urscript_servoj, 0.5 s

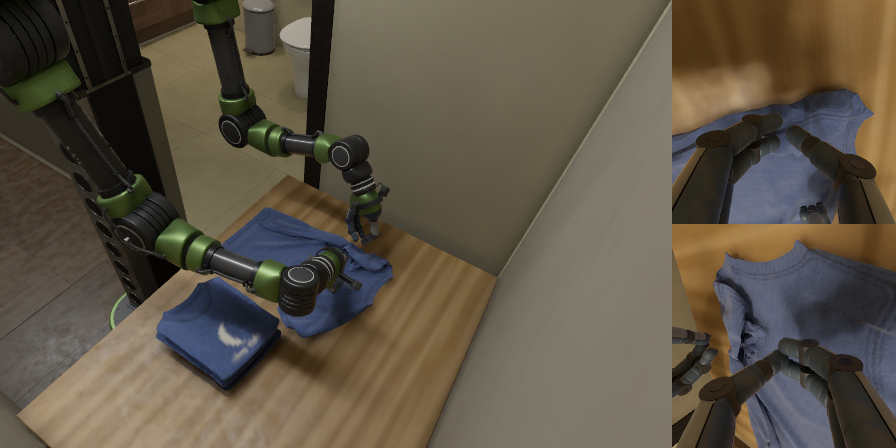R joints -8 18 75 71 -84 94, 574 30 62, 1 52 -85, 3 -85 -52, 0, tips 0 -4 144, 12 4 146, -12 4 146. L joints -2 3 106 14 -65 164, 563 170 65, 8 -6 -99, 95 -30 10, 3, tips 0 11 145, 12 -10 147, -12 -10 146. Torso joints 637. Base. Camera 820 -537 903, -29 62 -73, 85 51 9
servoj([-0.1483, 0.3214, 1.3069, 1.2383, -1.4632, 1.6416]) # right
rq_move(255) # right
set_thumb([0.000, -0.004, 0.144]) # right
set_index([0.012, 0.004, 0.146]) # right
set_middle([-0.012, 0.004, 0.146]) # right
servoj([-0.0420, 0.0561, 1.8443, 0.2360, -1.1349, 2.8683]) # left
rq_move(248) # left
set_thumb([0.000, 0.011, 0.145]) # left
set_index([0.012, -0.010, 0.147]) # left
set_middle([-0.012, -0.010, 0.146]) # left
set_torso([0.637])
set_base([0.000, 0.000, 0.0000])

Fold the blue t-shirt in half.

servoj([-0.1181, 0.3581, 1.3731, 1.1137, -1.6366, 1.5632]) # right
rq_move(173) # right
set_thumb([0.000, -0.030, 0.145]) # right
set_index([0.012, 0.028, 0.147]) # right
set_middle([-0.012, 0.028, 0.147]) # right
servoj([-0.0367, -0.0899, 2.0875, 0.3803, -1.2800, 2.6493]) # left
rq_move(174) # left
set_thumb([0.000, 0.029, 0.145]) # left
set_index([0.012, -0.028, 0.147]) # left
set_middle([-0.012, -0.028, 0.146]) # left
set_base([0.000, 0.000, -0.0002])
